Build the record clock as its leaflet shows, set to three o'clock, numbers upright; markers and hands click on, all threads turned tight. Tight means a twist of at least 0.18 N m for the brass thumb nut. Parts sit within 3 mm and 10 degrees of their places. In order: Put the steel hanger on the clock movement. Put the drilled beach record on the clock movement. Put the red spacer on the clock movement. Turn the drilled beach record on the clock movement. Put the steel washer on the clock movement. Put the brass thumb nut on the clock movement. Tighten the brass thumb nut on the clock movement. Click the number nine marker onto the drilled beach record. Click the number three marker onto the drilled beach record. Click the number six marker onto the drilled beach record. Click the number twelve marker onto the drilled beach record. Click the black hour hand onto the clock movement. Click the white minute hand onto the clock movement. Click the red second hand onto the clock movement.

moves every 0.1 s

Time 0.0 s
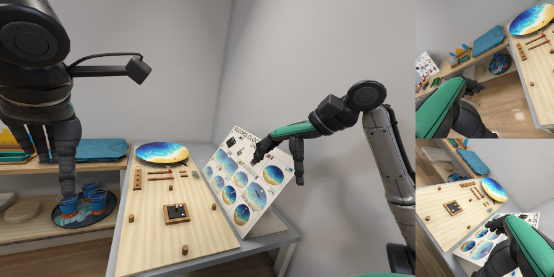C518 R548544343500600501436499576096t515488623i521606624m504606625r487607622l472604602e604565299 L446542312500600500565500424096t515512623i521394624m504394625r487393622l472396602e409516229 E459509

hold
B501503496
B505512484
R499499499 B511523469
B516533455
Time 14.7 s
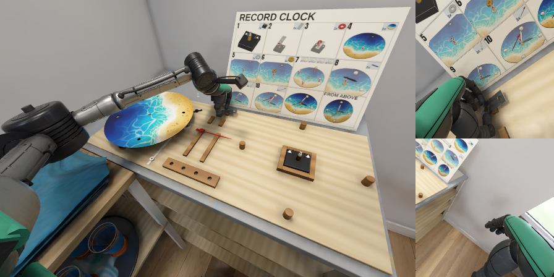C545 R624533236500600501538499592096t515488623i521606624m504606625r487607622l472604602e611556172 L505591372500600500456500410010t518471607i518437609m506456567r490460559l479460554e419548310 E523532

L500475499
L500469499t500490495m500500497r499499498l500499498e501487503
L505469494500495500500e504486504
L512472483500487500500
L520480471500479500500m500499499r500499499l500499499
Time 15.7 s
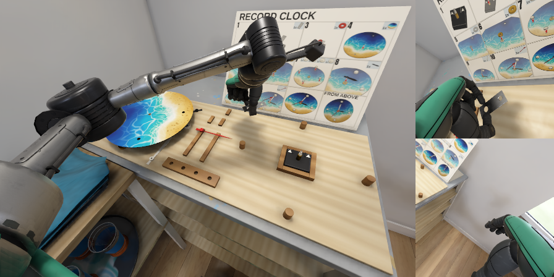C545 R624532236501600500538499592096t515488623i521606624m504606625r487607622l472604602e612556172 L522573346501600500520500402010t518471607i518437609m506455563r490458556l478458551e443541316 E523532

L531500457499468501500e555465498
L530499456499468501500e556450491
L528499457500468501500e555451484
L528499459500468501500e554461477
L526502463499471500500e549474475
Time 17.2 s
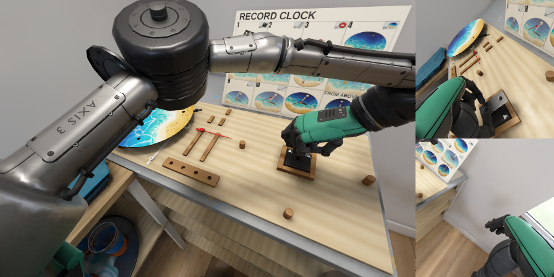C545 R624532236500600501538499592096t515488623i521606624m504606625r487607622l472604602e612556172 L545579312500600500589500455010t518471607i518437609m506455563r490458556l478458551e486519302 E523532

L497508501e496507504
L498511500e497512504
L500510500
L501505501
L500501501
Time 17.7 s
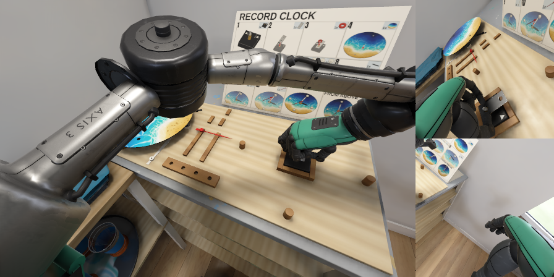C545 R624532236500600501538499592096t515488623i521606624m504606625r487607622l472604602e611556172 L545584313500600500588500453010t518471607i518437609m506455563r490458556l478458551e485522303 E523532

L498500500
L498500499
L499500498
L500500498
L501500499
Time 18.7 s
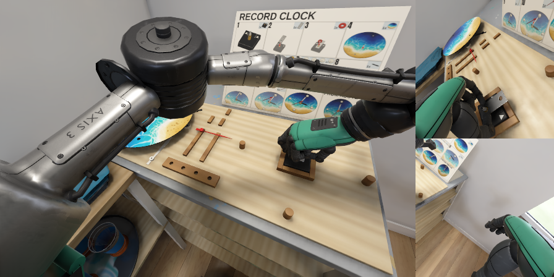C545 R624532236500600501538499592096t515488623i521606624m504606625r487607622l472604602e611556172 L545584313500600500588500453010t518471607i518437609m506455563r490458556l478458551e485523304 E523532

L499500498
L500500498
L501500499
L501500500
L500501500
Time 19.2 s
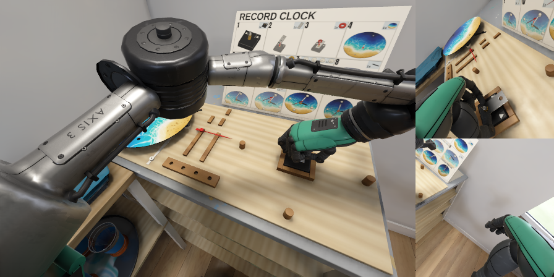C545 R624532236500600501538499592096t515488623i521606624m504606625r487607622l472604602e611556172 L545584312500600500588500453010t518471607i518437609m506455563r490458556l478458551e485523303 E523532

hold
hold
hold
L499503500
L499506500e499507502
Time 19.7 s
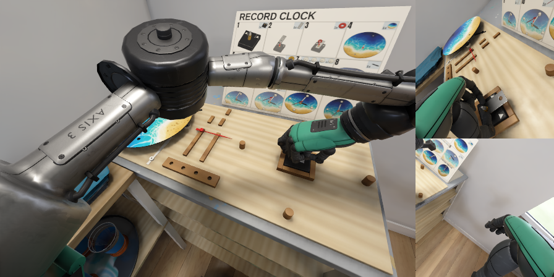C545 R624532236500600501538499592096t515488623i521606624m504606625r487607622l472604602e611556172 L545585312500600500588500453010t518471607i518437609m506455563r490458556l478458551e485523304 E523532

L500507500e499510502
L501507500t501494498i502509496r500499499
hold
hold
hold
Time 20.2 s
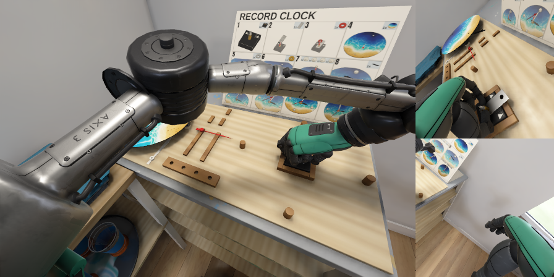C545 R624532236501600501538499592096t515488623i521606624m504606625r487607622l472604602e612556172 L545587312500600500588500453004t518466605i519440608m506455563r490457556l478458551e485526304 E523532

hold
L501501500t500497499i500505497
L501500500t500499500i500501500
Lt500501500i500499500
Lt500503501i500498500
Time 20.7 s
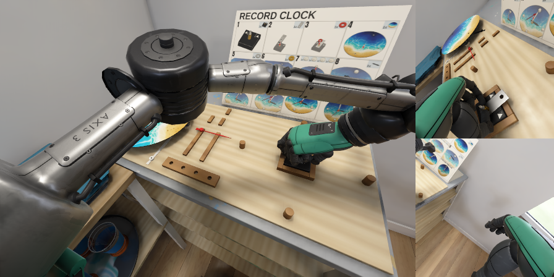C545 R624532236500600501538499592096t515488623i521606624m504606625r487607622l472604602e612556172 L545587312500600500588500453004t518466605i518439608m506455563r490457555l478458551e485526304 E523532

Lt500503500
Lt500504500i500497500m500500501r500500501
Lt499508501i499492500m500501505r500501502l500501501
Lt499508502i499492500m500502507r500502506l501502505
Lt499505501m500501507r500501504l500502504
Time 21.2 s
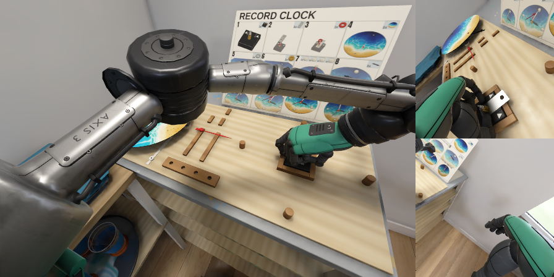C545 R624532236500600501538499592096t515488623i521606624m504606625r487607622l472604602e612556172 L545587312500600500588500453016t517475606i517431608m506456567r490459558l478459552e485526304 E523532

L500499501t500501500i500499500m500500506r500501507l501502506
L501498504t500502500i500498500
L503497508i499498500r500501504l501500504
L505498511m500500501r500500502
L506499513500499500500l500500501
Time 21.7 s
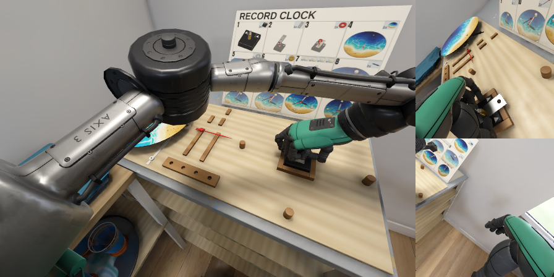C545 R624532236500600501538499592096t515488623i521606624m504606625r487607622l472604602e612556172 L546586315500600500588500453021t517478606i517428608m506456573r490460566l479461559e486526303 E523532

L507501514m500500501
L507503514500499500500
L504503509
L501505504
hold
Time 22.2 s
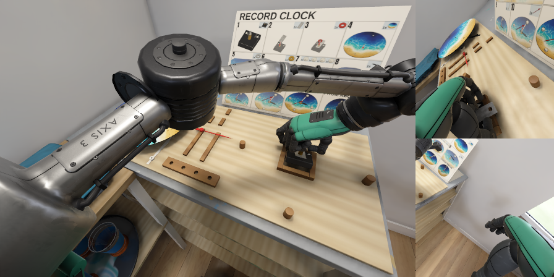C545 R624532236501600501538499592096t515488623i521606624m504606625r487607622l472604602e612556172 L548587321500600500589500454022t517479606i516427608m506456574r490459564l479461560e489527302 E523532

hold
L501501500r500501503
L501499500
L500499498
L498499496
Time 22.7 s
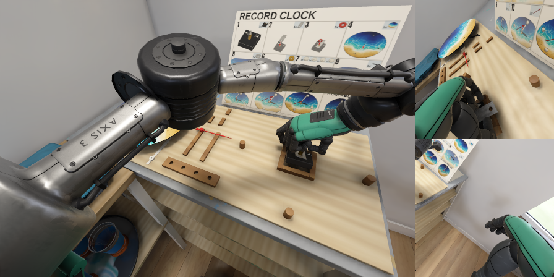C545 R624532236500600501538499592096t515488623i521606624m504606625r487607622l472604602e612556172 L548586320500600500589500454022t517479606i516427608m506456574r490460566l479461560e489527302 E523532

L497499495
L497499494
L498499494r500499500
L498500494r500499499
L497500494500501500500
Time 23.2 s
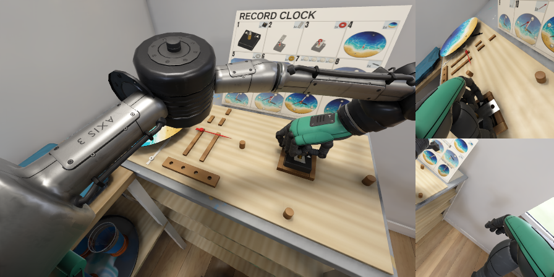C545 R624532236500600501538499592096t515488623i521606624m504606625r487607622l472604602e612556172 L547586317500600500589500454022t517479606i516427608m506456574r490460567l479461560e487527303 E523532

L497500494
L498499494
L498500494e499496500
L497500494
L497500494500501500500
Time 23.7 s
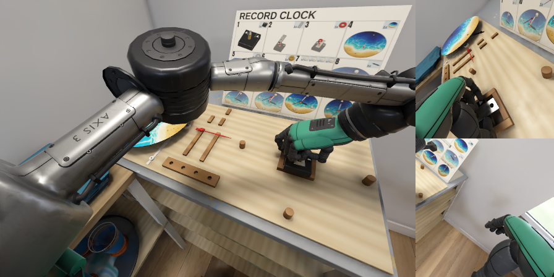C545 R624532236500600501538499592096t515488623i521606624m504606625r487607622l472604602e612556172 L545586314500600500588500453022t517479606i517428608m506456574r490460566l479461560e486525304 E523532

L498500494m499501501
L498500495
L499501496
hold
hold
L500500499
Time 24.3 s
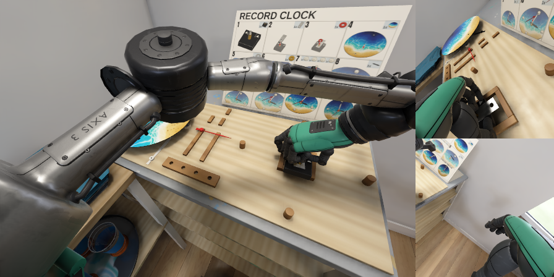C545 R624532236500600501538499592096t515488623i521606624m504606625r487607622l472604602e612556172 L545586313500600500588500453021t517479606i517427608m506457574r490460566l479461560e485525304 E523532

L501498500
L501495501m501500500r500501500e501494498
L501493501e501492498
L500492501e501491498
L500492501
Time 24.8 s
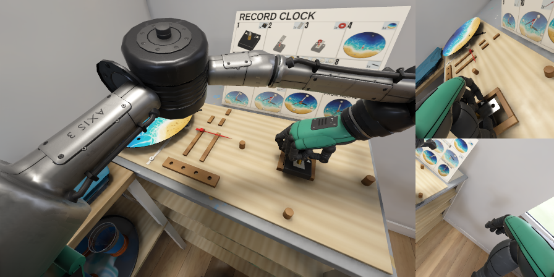C545 R624532236500600501538499592096t515488623i521606624m504606625r487607622l472604602e612556172 L545584313500600500588500453021t517479606i516427608m506457575r490460566l479461560e485523304 E523532

L501491501r500499500
L500493500
L500492500e501492498
L500493501
L500495501
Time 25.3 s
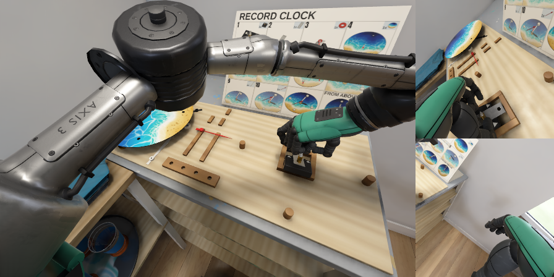C545 R624532236500600501538499592096t515488623i521606624m504606625r487607622l472604602e612556172 L545579313500600500588500453022t517479606i516427608m507457575r490460566l479461560e485519303 E523532

L500498500
hold
hold
L499501498494500504500t501495500i501505500e505496495
L498501497487499507500e511494491
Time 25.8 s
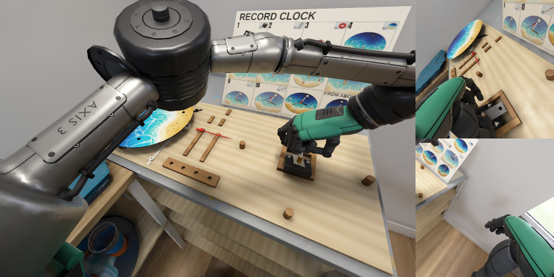C545 R624532236501600501538499592096t515488623i521606624m504606625r487607622l472604602e612556172 L545579313496600493588500453018t517476606i517430608m507457575r490460566l479461560e487519302 E523532

L498500497483499509500t500496500i500505500e516491486
L498502496483499509500t500498500i500502500e519491483
L499502496485499507500e518493483
L498503496488499506500t500501499i501502499m500500499e515498486
L498504497493500504500t500498499i501505498m500500497r500500498l500500498e507501492
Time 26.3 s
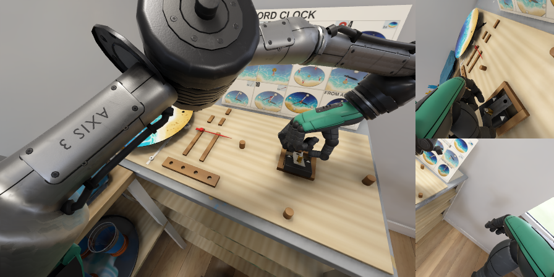C545 R623532236500600501538499592096t515488623i521606624m504606625r487607622l472604602e612556172 L544580310484593468589500455013t517473606i517433608m507457574r490460566l479461560e495515294 E523532

L498506497497500501500t500501500i500501500m499500500r499500500l501500500e501505501
L498507497t500499501i499498501m500500501l500500501
L498507497r500500501l500500501
hold
hold
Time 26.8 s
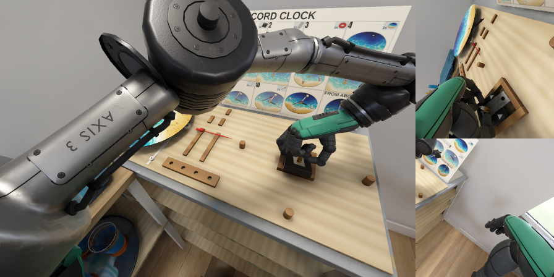C545 R624532236500600501538499592096t515488623i521606624m504606625r487607622l472604602e612556172 L543583308483592465589500455012t517472607i517433608m507457574r490460566l479461560e495517294 E523532

hold
hold
L500500501
hold
hold
L500500500
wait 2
Lt500495500i501505500
hold
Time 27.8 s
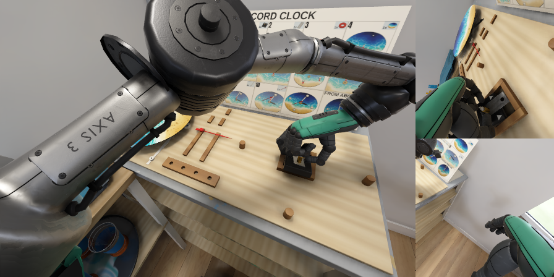C545 R624532236500600501538499592096t515488623i521606624m504606625r487607622l472604602e612556172 L543583309483592465589500455011t517471607i517434608m507457574r490460566l479461560e495517294 E523532

Li500505500
Li500505500
Li500505500
Lt500498500i501505500
Lt500497500i501505500
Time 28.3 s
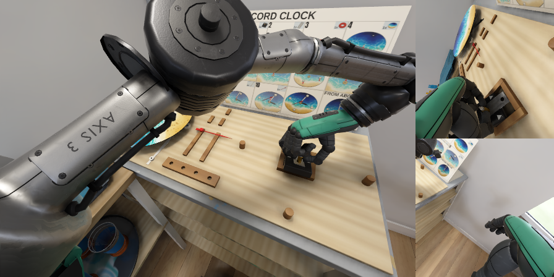C545 R624532236500600501538499592096t515488623i521606624m504606625r487607622l472604602e612556172 L543583309483592465589500455002t517467607i518443608m507457574r490460566l479461560e495517294 E523532

Lt500496500i501505500
Lt500500499i500502499
Lt501497497i501504497m500500498r500500498l500500498
Lt501493495i501507495m500500497r500500497l501500497
Lt501491495i501508495m500500497r500500497
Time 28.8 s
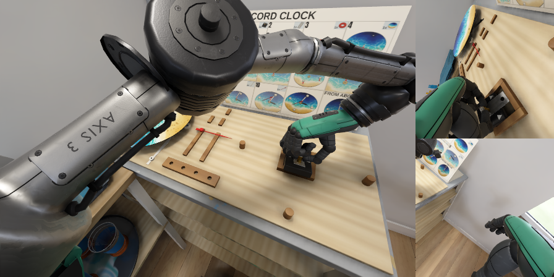C545 R624532236500600501538499592096t515488623i521606624m504606625r487607622l472604602e612556172 L543583309483592465589500455000t518466606i519445608m507457572r490460564l479461558e495517294 E523532

Lt501490496i502509495m500500497r500500497l501499497
Lm500500497r500500497
Lt500492497i501508496m500500497r500500497l500500498
Lt500496498i499506497m500500497r500500497l500500498
Lm500500497l500500498
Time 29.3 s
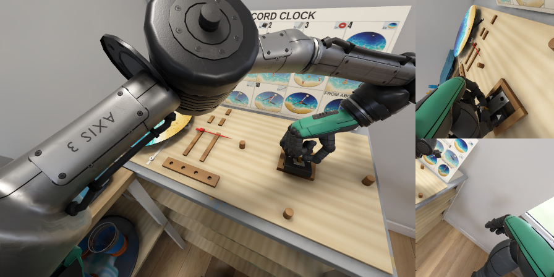C545 R624532236500600501538499592096t515488623i521606624m504606625r487607622l472604602e612556172 L543583309483592466589500455000t517465606i519445609m507457568r490460560l479460554e495517294 E523532

L500499499502500499500m500500497r500499497l500499498
L500498499506500497500m500500497l500499498e492497506
L500497500509500495500e489498510
L500497501510500495500m500499498r499499499l500499499e489498509
L501497502510500495500e491500508
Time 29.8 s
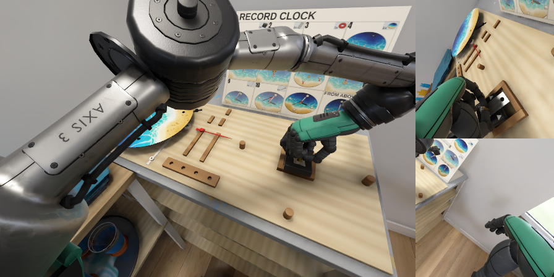C545 R624532236500600501538499592096t515488623i521606624m504606625r487607622l472604602e612556172 L543583309488597477589500455000t518465606i519445609m507456563r490459557l478459551e491516297 E523532

L502497502509500495500e490500507
L502498503509500495500m500499500r500499499e492503507
L502498503510499495500e493503506
L502499503510499495500e494505506
L502499504509500496500e493507506
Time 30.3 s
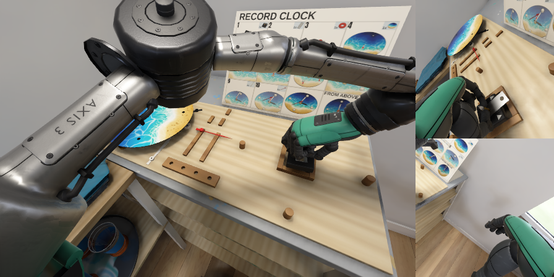C545 R624532236500600501538499592096t515488623i521606624m504606625r487607622l472604602e612556172 L545582312498600495589500455000t518465606i520445608m507455563r490458556l478458551e487517301 E523532

L501500503506500497500e496505504
L500500501t501495498i501507496
Lt501494497i501508495
Lt501493497
Lt501491496i501509494
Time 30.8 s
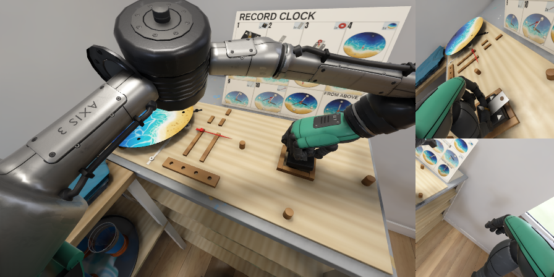C545 R624532236500600501538499592096t515488623i521606624m504606625r487607622l472604602e611556172 L545582313500600500589500455000t518465606i520445608m507455563r490458556l478458551e486519302 E523532

L500499500501500501500
L499500500502500503500e505504498
L499501500502500504500e506504497
L500502499502499505500
L499501499501499504500e507497494
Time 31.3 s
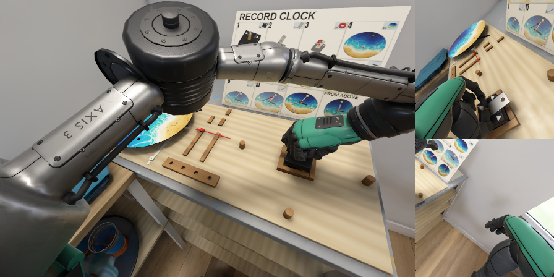C545 R624532236500600500538499592096t515488623i521606624m504606625r487607622l472604602e612556172 L545583313495600503589506456000t518465606i520445608m507455563r490458556l478458551e489520300 E523532

hold
hold
hold
L500500500501498501500
L500500500502496502500e506499495
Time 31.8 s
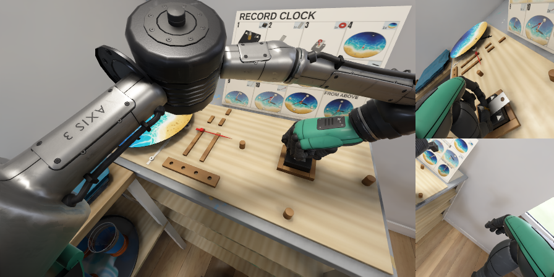C545 R624532236500600501538499592096t515488623i521606624m504606625r487607622l472604602e612556172 L545583313493600504590508457000t518465606i520445608m507455563r490458556l478458551e490519299 E523532

L500501500501496501500
L500501500
L500502499
L500503500
L500504500t502491496i501510493
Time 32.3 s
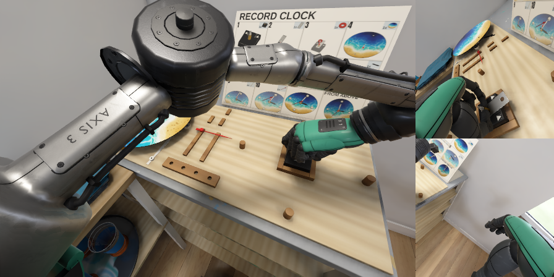C545 R624532236500600501538499592096t515488623i521606624m504606625r487607622l472604602e612556172 L545584313492600504591509460000t518465606i520445608m507455563r490458556l478458551e491519298 E523532

L500505500
L500505500
L500506500
hold
hold
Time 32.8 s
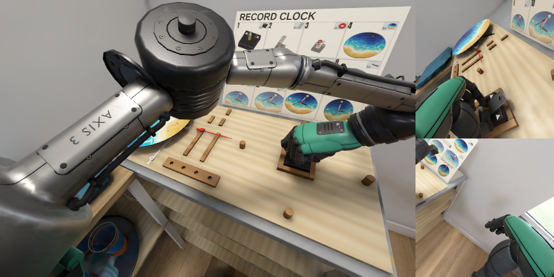C545 R624532236501600501538499592096t515488623i521606624m504606625r487607622l472604602e612556172 L545585313492600504591509460000t518465606i519445607m507455563r490458556l478458551e492520299 E523532

hold
L500502501497500502500
L500500501495500503500e505499496
L501498501494501503500e506495494
L501497501494501503500e505496494
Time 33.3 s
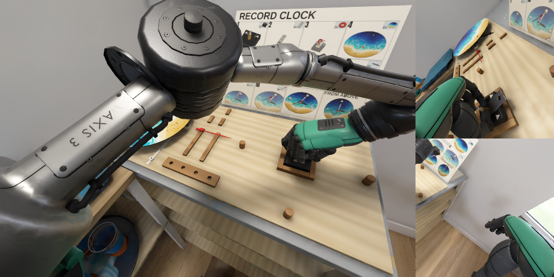C545 R624532236500600501538499592096t515488623i521606624m504606625r487607622l472604602e612556172 L545585313489599498591510459000t518465606i519446607m507455563r490458556l478458551e493519297 E523532

L500496500495500503500e505496494
L499497499497500502500e503496496
L499499498498500501500e500497498
R500499500
L499500500498500501500
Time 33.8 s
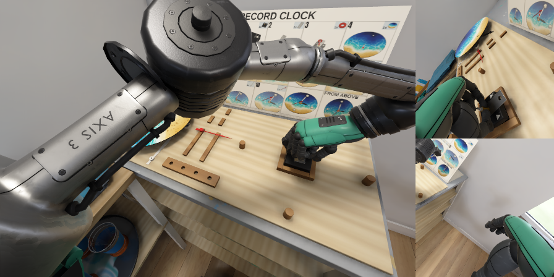C545 R624532236500600501538499592096t515488623i521606624m504606625r487607622l472604602e612556172 L544584312485599492591510459000t518465607i519446607m507455563r490458556l478458551e494518295 E523532

L500502500497500502500e504501496
L500503501497500502500e506502496
L501503501497500501500e504502497
L500505501497500501500e502503498
L500506501498500501500e503504498
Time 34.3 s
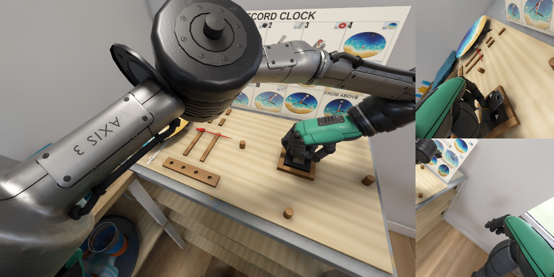C545 R624532236500600501538499592096t515488623i521606624m504606625r487607622l472604602e612556172 L544585312483598487590510458000t518465606i519446607m507455563r490458556l478458551e496519294 E523532

hold
hold
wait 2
L501503501499500500500
L501501501499499500500
L500498501499499500500e502498499
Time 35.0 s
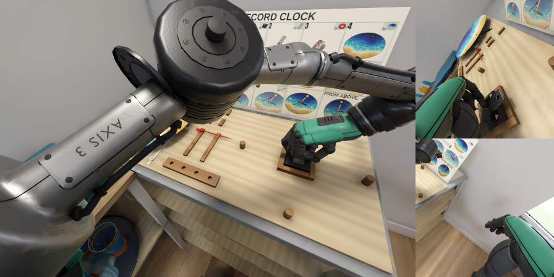C545 R624532236501600501538499592096t515488623i521606624m504606625r487607622l472604602e612556172 L545585312483597486591510459000t518465606i519446607m507454562r490458556l478458551e497519294 E523532

L500496501499499500500e502494497
L500495500497499501500e504494494
L500494500496499502500e506496492
L500495500495499503500e509498489
L500497501494500503500i502509495e511499488
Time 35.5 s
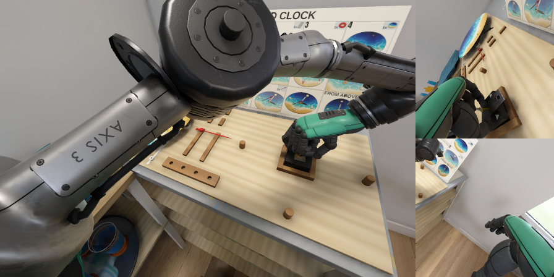C545 R624532236500600501538499592096t515488623i521606624m504606625r487607622l472604602e612556172 L544583312481596481591510460000t518465607i519446607m507455563r490458556l478458551e499517290 E523532

L500498501495500502500
L499500500497500501500e503500496
L499500500e502498497
hold
hold
